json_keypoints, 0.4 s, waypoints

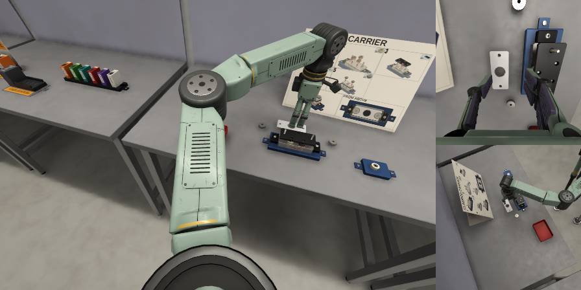R 730 -341 77, 0 0 -100, -91 42 0, 63. Camera 235 -9 497, 68 -7 -73, -11 -99 0
{"arm": {"points": [729.6, -340.7, 196.8, 767.3, -358.4, 77.0, 692.3, -324.1, 76.7]}}

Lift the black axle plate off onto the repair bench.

{"arm": {"points": [656.7, -319.5, 199.7, 694.0, -336.8, 79.6, 619.0, -302.4, 79.7]}}
